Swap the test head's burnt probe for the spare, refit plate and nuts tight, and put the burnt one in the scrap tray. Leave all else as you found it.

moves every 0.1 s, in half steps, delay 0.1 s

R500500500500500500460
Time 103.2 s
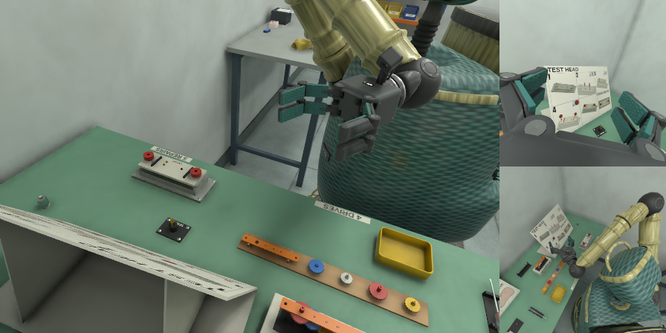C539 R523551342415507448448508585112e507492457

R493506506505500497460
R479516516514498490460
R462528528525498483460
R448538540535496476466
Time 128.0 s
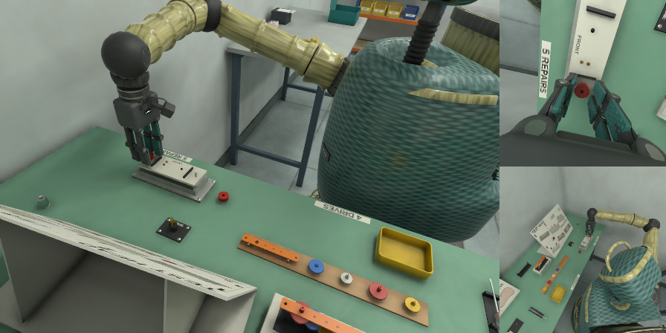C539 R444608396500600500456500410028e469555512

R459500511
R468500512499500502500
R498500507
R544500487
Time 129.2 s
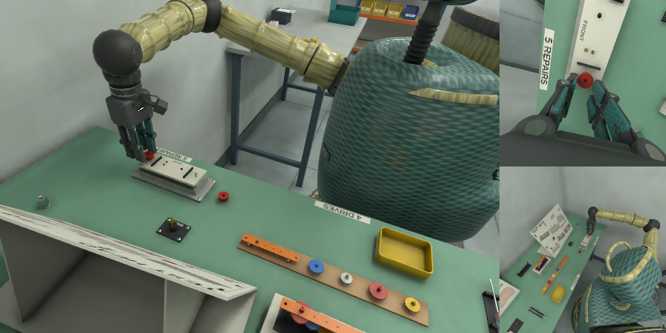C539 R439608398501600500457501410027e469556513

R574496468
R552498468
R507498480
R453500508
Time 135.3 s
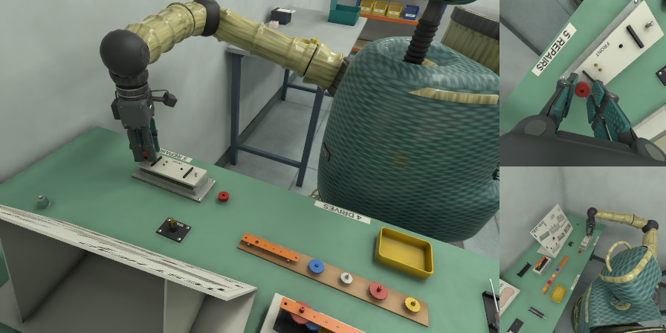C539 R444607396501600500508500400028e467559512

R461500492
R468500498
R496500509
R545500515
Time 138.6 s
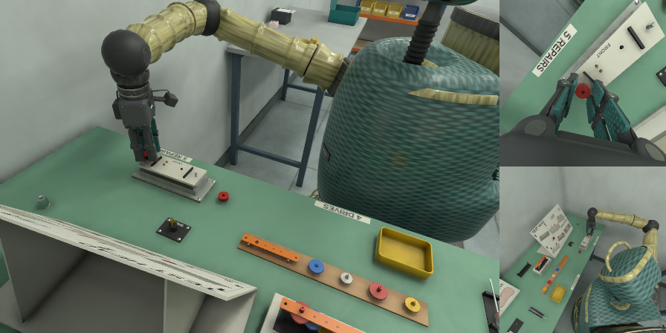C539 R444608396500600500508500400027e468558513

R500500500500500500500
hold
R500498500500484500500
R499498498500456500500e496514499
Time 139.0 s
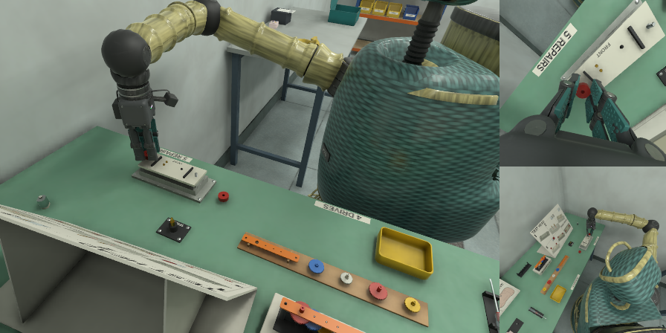C539 R444607396500600500508500400022e468558513

R499496498500438500500
R500496500500434500500
R500496500501448502500
R502498499500476500500
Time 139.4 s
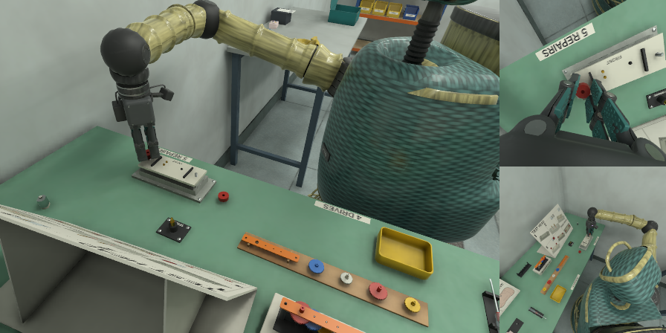C539 R444607396500600500547500412022e467561513

R502500499500494500500
hold
hold
R499494498
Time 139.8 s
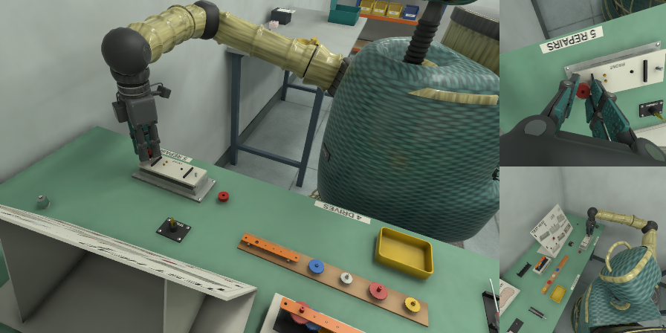C539 R444607396500600500557500418022e467561513

R499488498
R500482500
R499480502500504500500
R481486507500528500500e501498502
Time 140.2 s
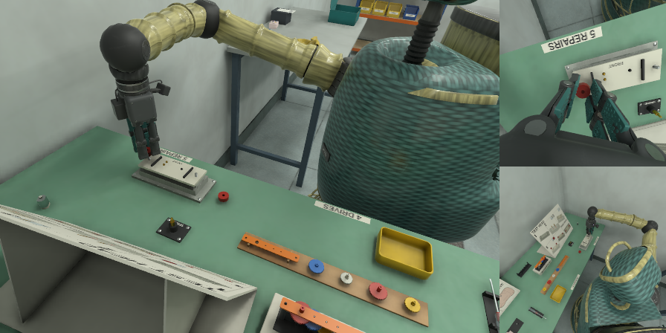C539 R444604396500600500557500418022e467560513

R460494514500554500500
R445500518500576500500
R438502522500588500500
R441516521500580500500
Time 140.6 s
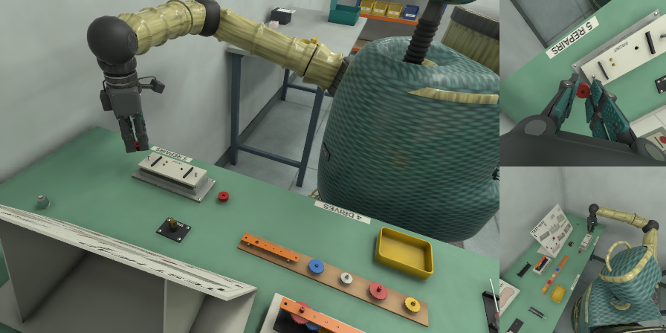C539 R436603399500600500522500402022e468558514

R451536519500566500500
R471554509501538502500
R492562502501512502500e493534504
R502548499
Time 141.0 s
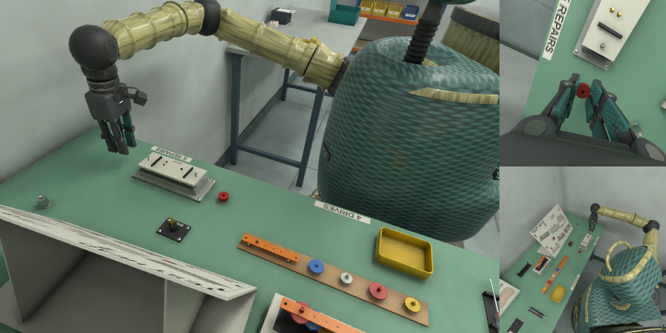C539 R426610403501600500474500404022e468559515

R502530499
R502516499
R502512499
R500508500
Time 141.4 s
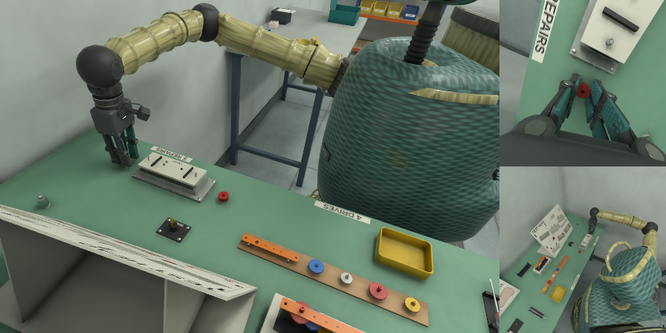C539 R426618403500600500473500404022e467564515

R500504500
R499502498
hold
hold
R502502499500500500514
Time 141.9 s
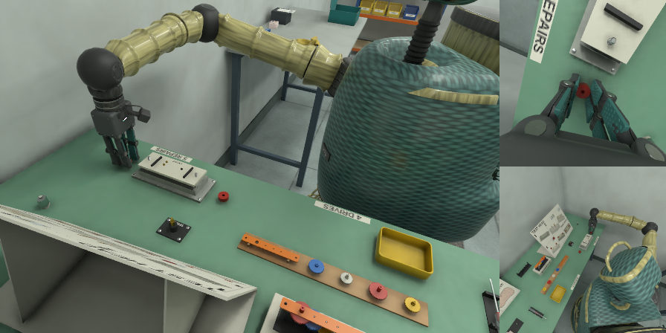C539 R426619403500600500473500404022e467564515

hold
hold
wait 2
R499502498
R499498498
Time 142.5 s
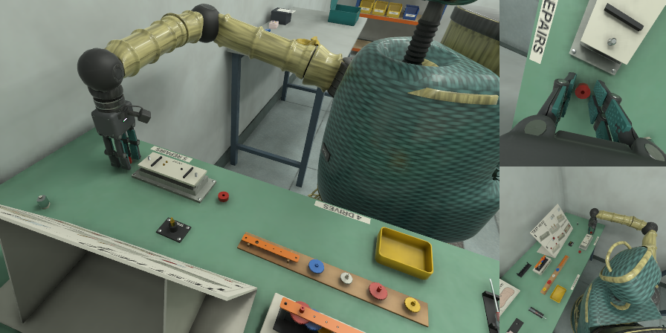C539 R426619403500600500473500404036e467564515

R500490500
R500478500
R502462499
R504450499
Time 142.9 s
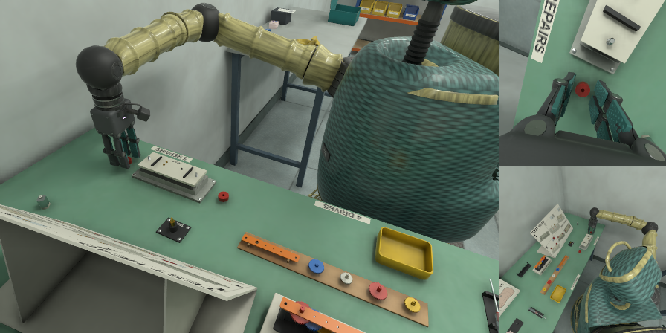C539 R426617403500600500473500404036e467563515

R515436494500502500500
R533430485500504500540
R565454471500508500500
R591486462500510500500e501484487
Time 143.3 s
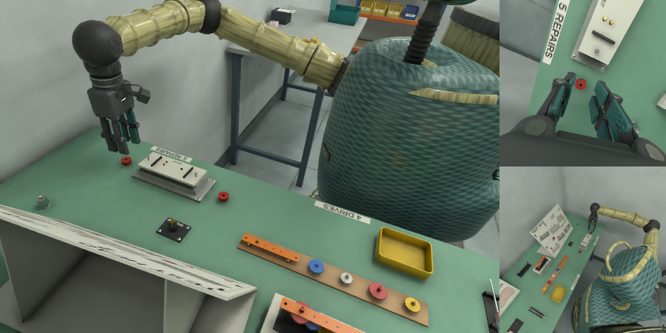C539 R430604401500600500472500404041e469556514

R603502459500512500500
R601502459499512498500
R587506463499510498500
R563512473499508498500
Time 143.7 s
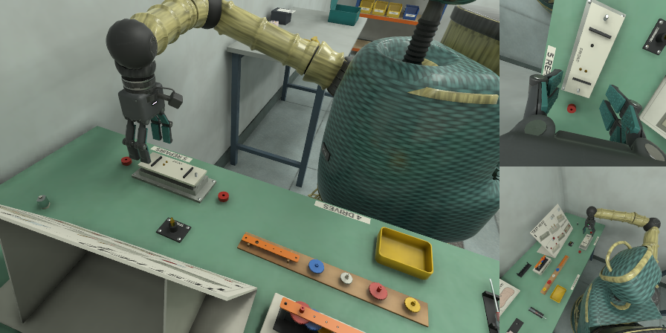C539 R451602392499600500463500407076e469552511

R533514485
R511512495
R501510498
hold
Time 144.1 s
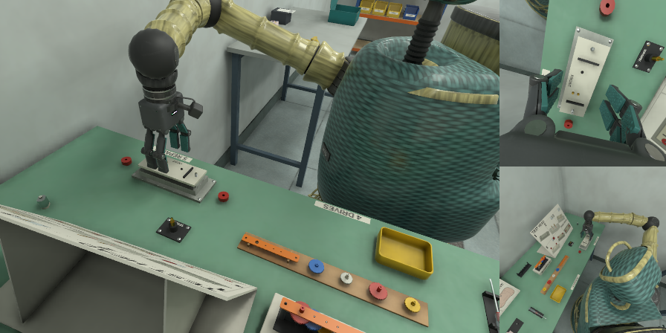C539 R460605389500600500460500408076e469551508

hold
R500500500
hold
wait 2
R504510501
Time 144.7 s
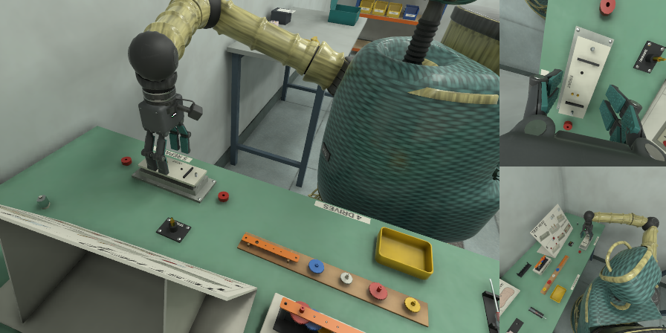C539 R460605388500600500460500408076e469551508

R507522504
R505524503
R502522501
R502518499
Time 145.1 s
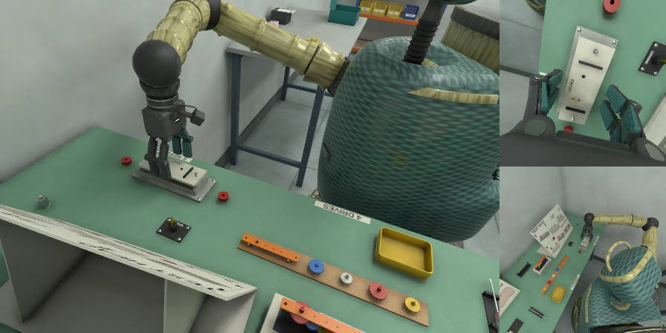C539 R460610389500600500460500408076e468553509

R502512499
R500508500
hold
hold
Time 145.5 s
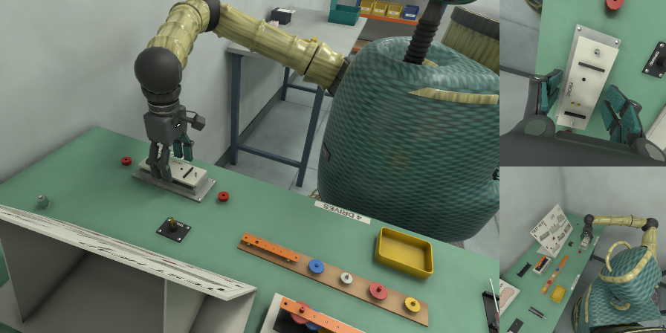C539 R461612389500600500460500408076e468554509

R500500500500500500460
R502500499500500500460
R502500499500500500460
R499500498500500500460
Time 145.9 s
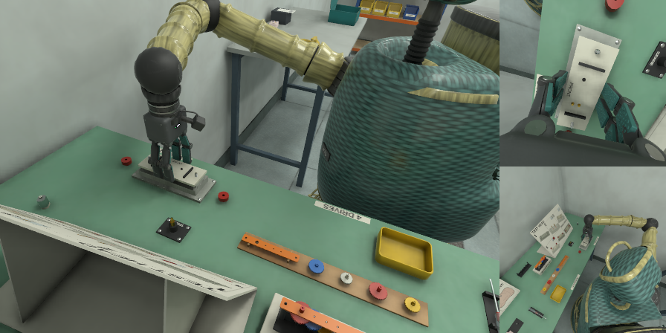C539 R461612389500600499460500408058e468554509

R500500500500500500490
R500500500501500502490
R500500500502500501490
R500500500502500499500
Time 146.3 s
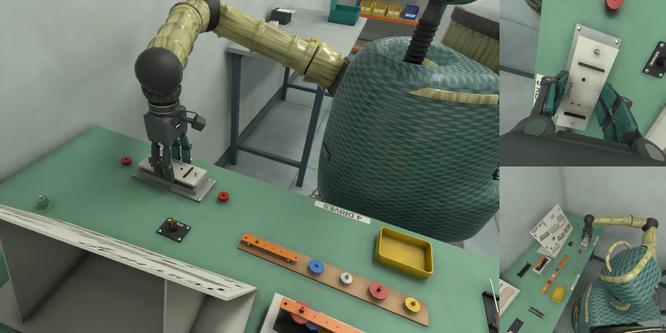C539 R461612389500600500460499408057e468554509

hold
hold
hold
R500496500e499506502
R500492500
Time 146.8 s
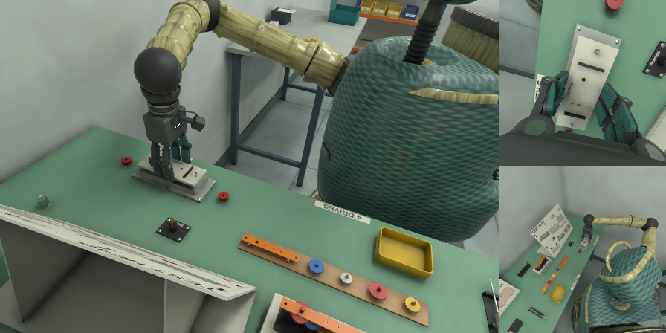C539 R461612389500600500460500408057e468554509

R500484500
R502478499
R502476499
R497474497
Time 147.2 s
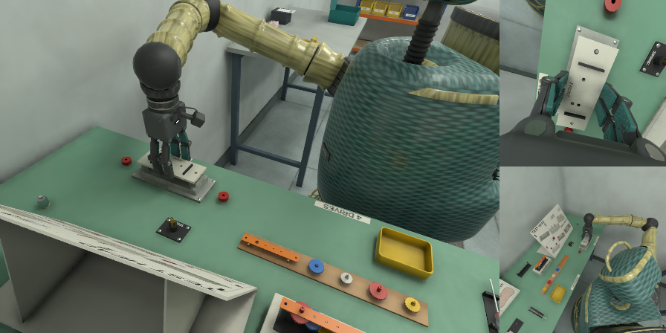C539 R461609389500600500460500408057e468553508

R482478478
R466486455
R448496437
R442502426
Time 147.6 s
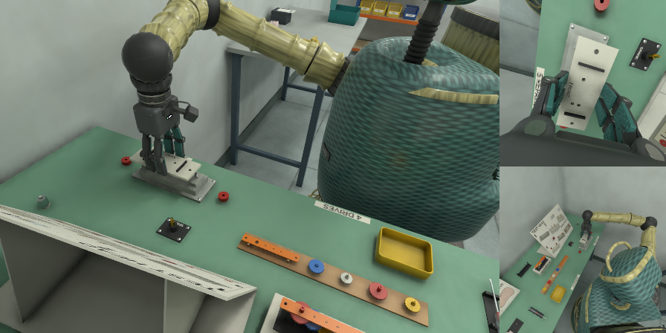C539 R457605384501600500460501408057e467551503

R443518430
R452538442
R473556468
R493562489
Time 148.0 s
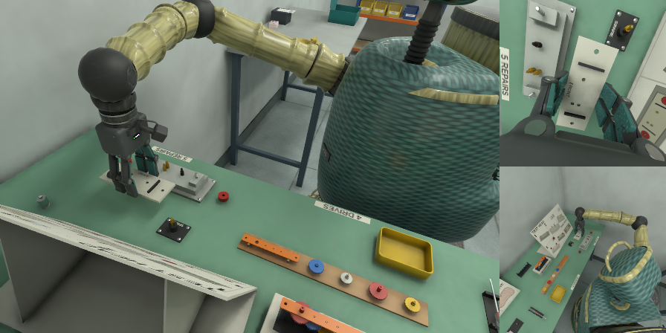C539 R444609370501600501460501408057e464554487

R501548502e491534506
R501532502e494526508
R500518500e498508501
R502512499
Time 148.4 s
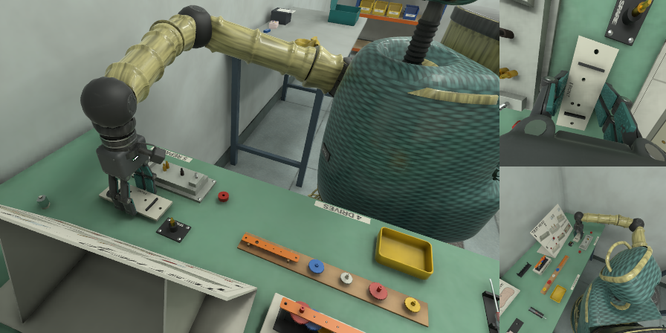C539 R443620369500600500460500408057e463560487

R502508499
R500506500
hold
hold
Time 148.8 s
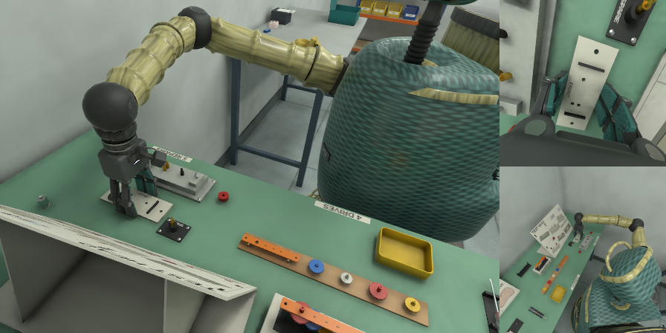C539 R443621369500600500460500408057e462561487

R500506500500500500515
hold
hold
hold
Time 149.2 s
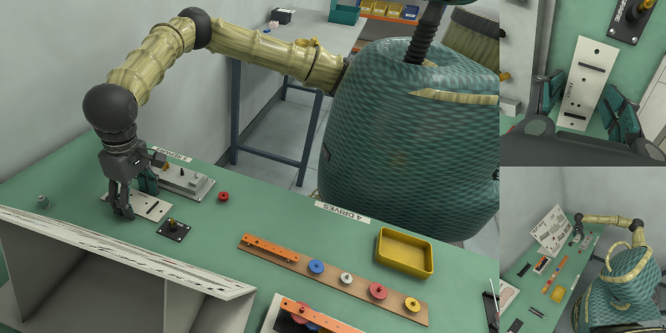C539 R443622369500600500460500408073e462561487

R500494500
R500484500
R500468500
R500452500
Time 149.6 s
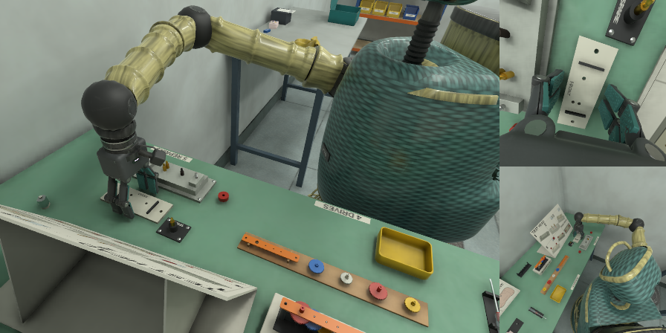C539 R443620369500600500460500408073e463560487

R502434501499504502500
R507416504495510503500
R518424514485530504500
R532454527469556506500
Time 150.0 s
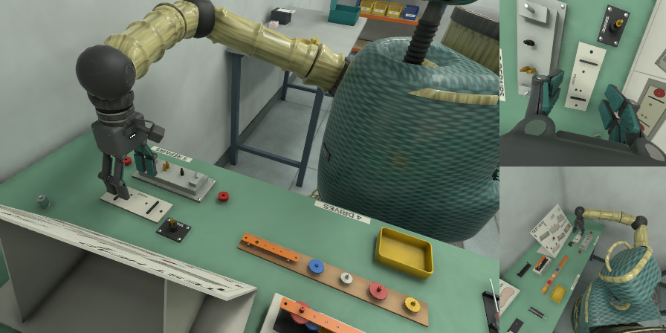C539 R444604369498600496454496411073e465553488

R541482537458572505460e518502617
R543492538452576498460e521516623
R544498536450576492460e525520622
R545500538449572486476e528528615
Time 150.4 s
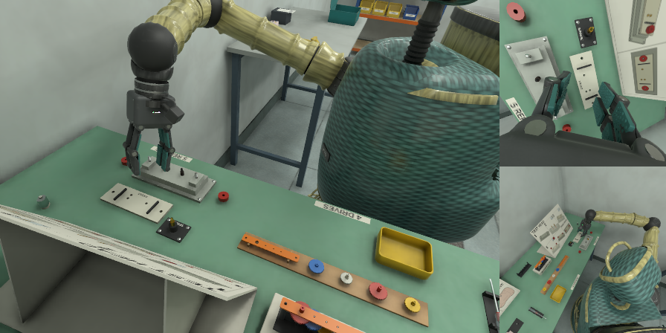C539 R453600377486594469416472453039e469551511

R543500536446568483500e531536610
R538504534447560479500
R537506530448554474500
R528514522447550472500
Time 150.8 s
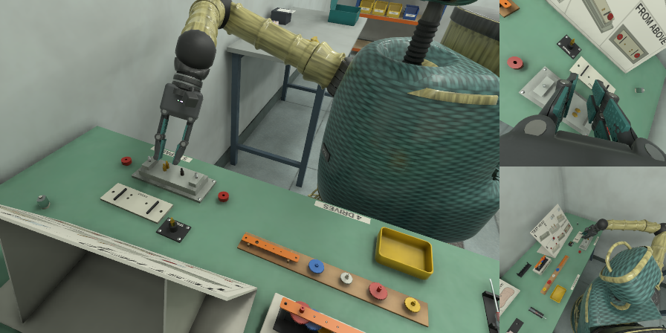C539 R462600384475579444403477510028e476558534

R518524512452544473500e514578561
R508526506466528482500e507564535
R502520501485510491500e504530515
R501512498e500510500
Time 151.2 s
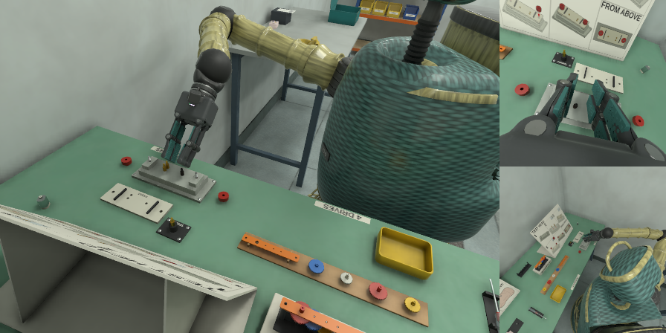C539 R465604387469564430408500540028e480571546

Re499508502
hold
hold
hold
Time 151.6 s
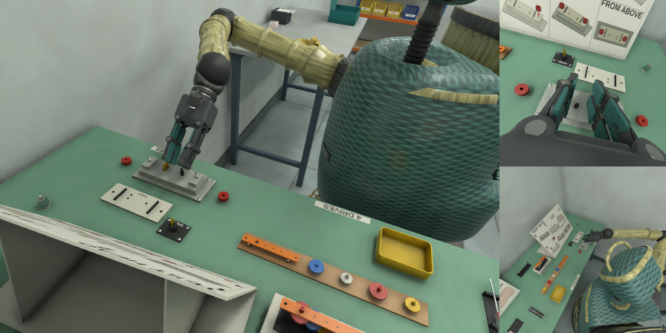C539 R465605387470564429408500540028e480573547

R500500500
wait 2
R499510498
R499518498
R500520500
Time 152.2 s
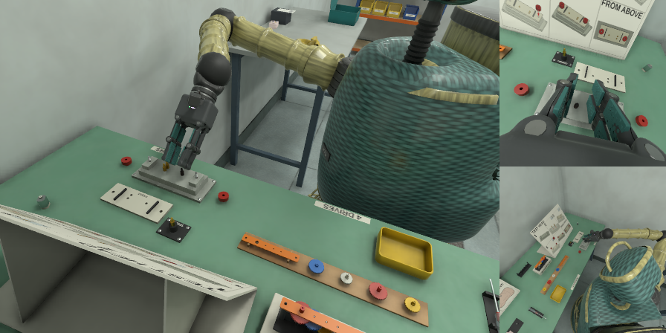C539 R465606387470564430408500540028e480573547

R502518499
R502514499
R500510500
R500506500
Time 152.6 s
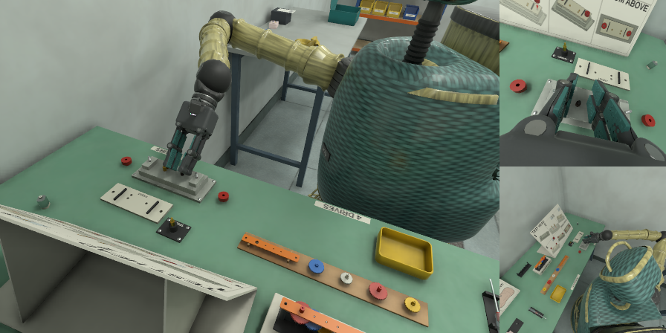C539 R465610387470564430408500540028e479575547

hold
hold
R499500498500500500472
hold
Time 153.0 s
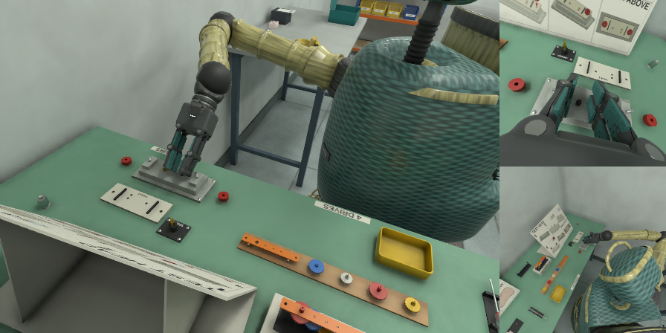C539 R465611387470564430408500540028e479576547

hold
hold
hold
hold
R502496499
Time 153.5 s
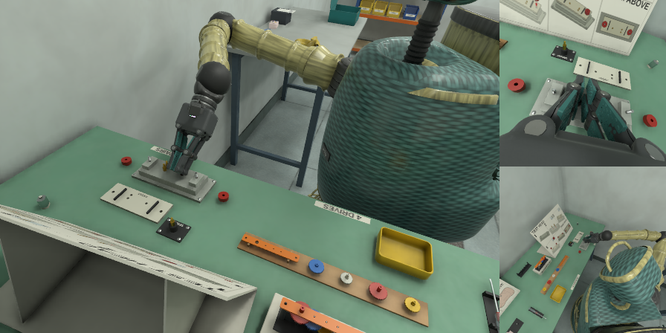C539 R465611387470564429408500540007e479576547

R502490499
R502484499
R500480500
R500474500
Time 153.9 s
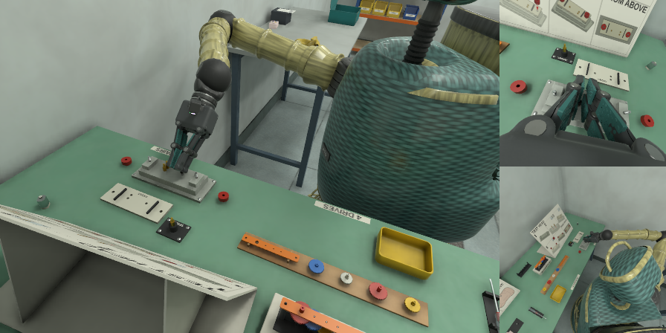C539 R465609387470564429408500540007e479574547

R502468499
R513458495502498501500e500474494
R528452489502496501500e498468486
R560466476504492499500e491468471
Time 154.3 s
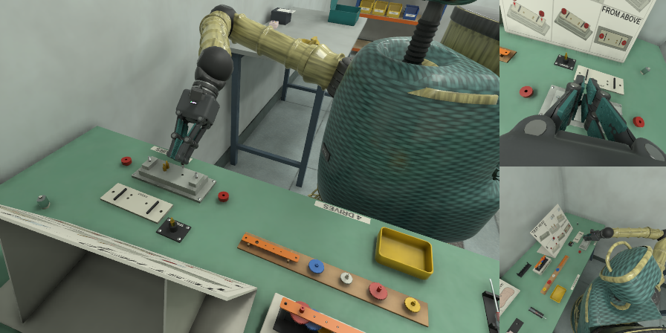C539 R467601386470565430408500539007e480570546

R588488465508486498500e482468453
R597500460508484500500e478470448
R599502460506484500500e477472442
R600500462506482498500e478474438
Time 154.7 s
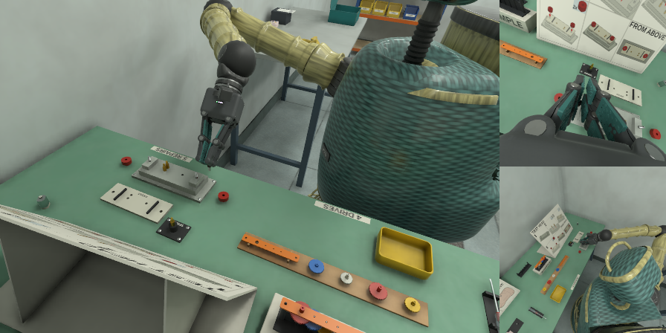C539 R486598378477568430404498530007e477563538

R602500461506482498500e479472433
R599500460506482498500e479470429
R598500462506482498500e482470424
R600500462504482499500e483472420
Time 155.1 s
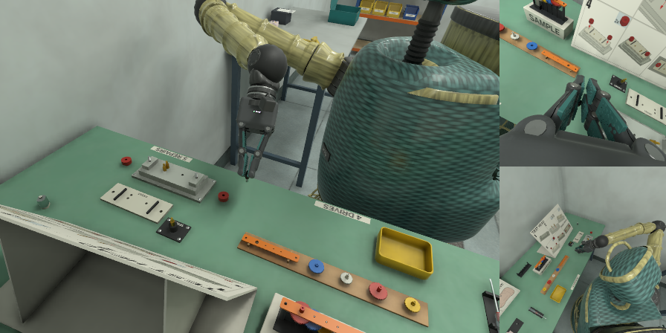C539 R508598370487571431401497517007e472556523

R600500462504482499500e485472417
R600500462504482499500e487472410
R599500460504482499500e488474408
R597500460501482498500e496478404
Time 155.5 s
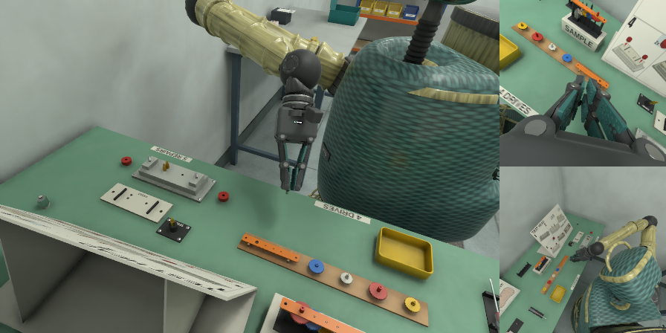C539 R530598361496574433400497503007e468549503

R600500462501482498500e498478403
R600500462501482498500e503478400
R600500462501482498500e508480397
R600498462499482498500e510484396
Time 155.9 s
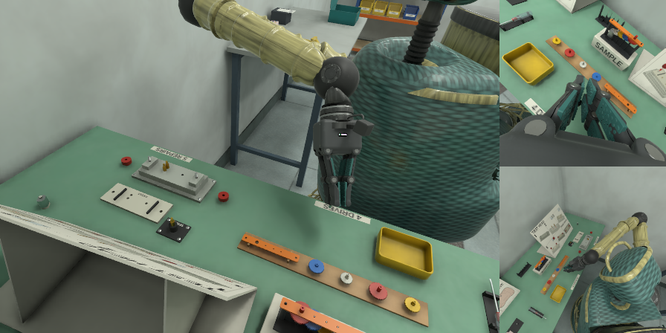C539 R552598352505575434401498490007e468543481

R598498462499482498500e515486397
R598500462499482498500e521488397
R596502465499482498500e524492401
R581510471498484499500e519502414
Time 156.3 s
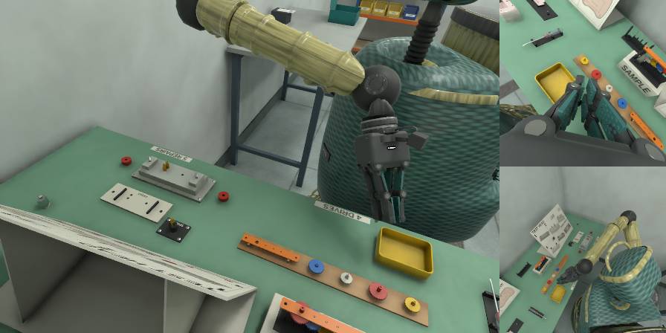C539 R574598344515575436403499477007e471539458

R560518476498486499500
R530520488
R510518497499496498500
R501514502
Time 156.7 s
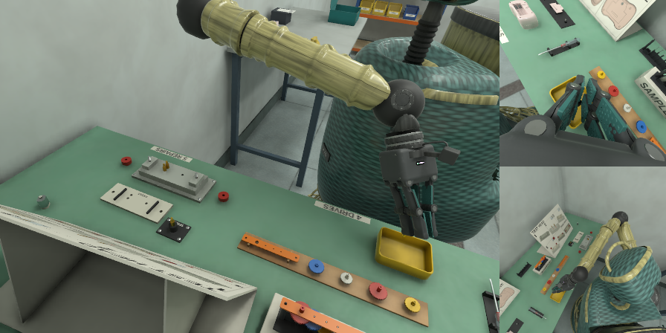C539 R584602339520574436405500469007e475540443

R498508501
hold
hold
R498516501
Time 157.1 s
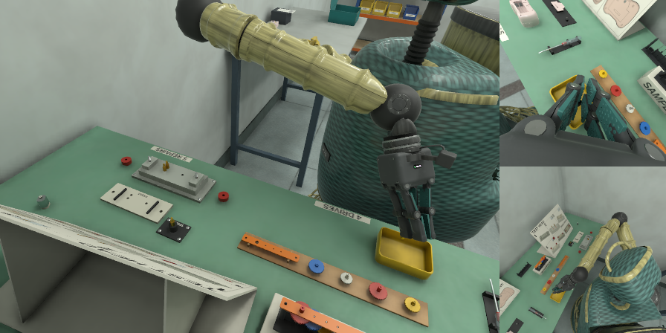C539 R584604339521574437405500468007e474541442

R498530501
R500534500
R500532500
R500526500
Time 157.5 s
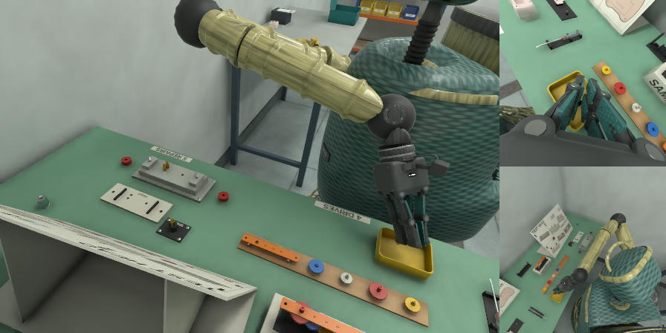C539 R584610339521574437405500468007e473544441

R500518500
R500510500
R501506502
hold
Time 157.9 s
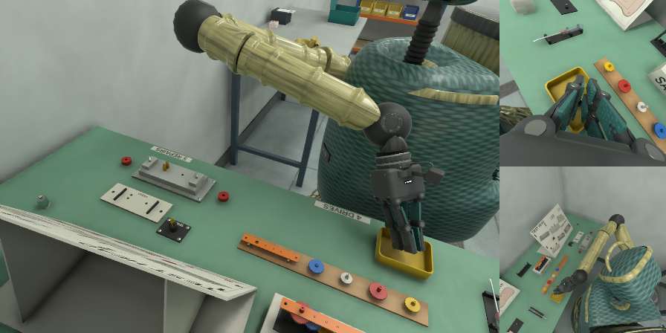C539 R584613339521574437405500468007e473547439

hold
hold
R500500500500500500521
hold
hold
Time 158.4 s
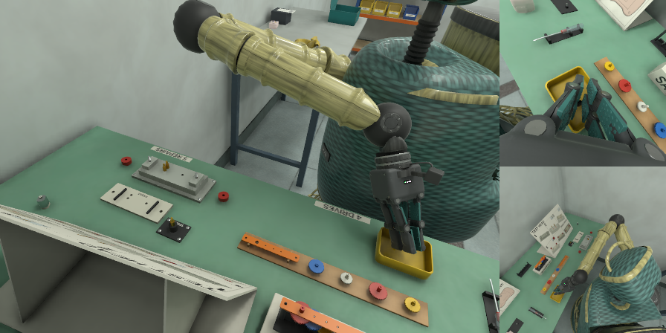C539 R584613340521574436405500468017e473547439

hold
R500494500
R500484500
R502468499
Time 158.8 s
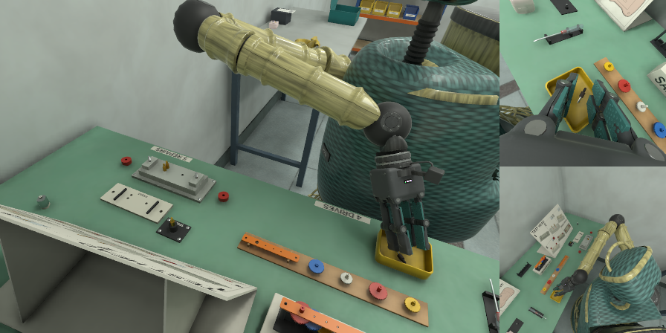C539 R584612340521574436405500468028e473547440

R502452499
R482450501500504500500
R447460503501510502500
R419476505501514502500e479500571
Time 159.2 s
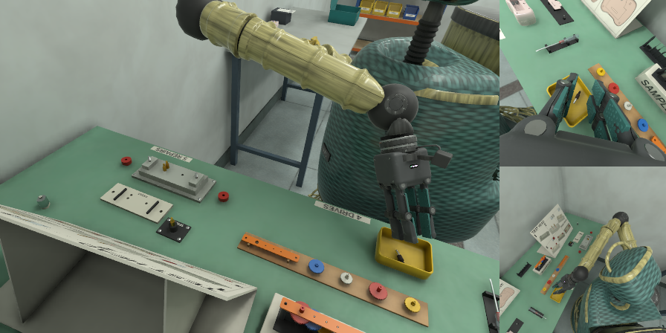C539 R581603340519574436404500471028e474541444

R404490506500516500500
R396498506500518500500
R394500507501520502500
R394500507501520502500
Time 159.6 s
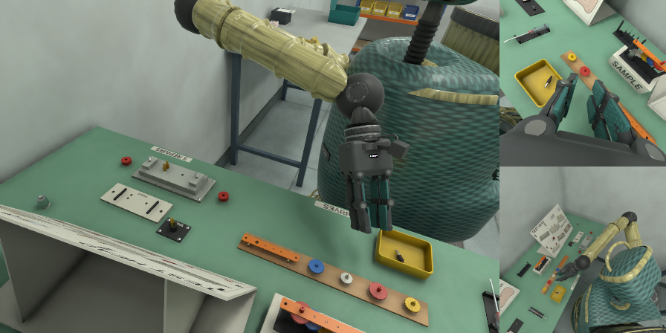C539 R560601342511574434401499483028e469542461

R394500507499518502500e488518571
R397500508499518502500e488520567
R397500508499520502500e494516564
R398500506498520501500e495516561
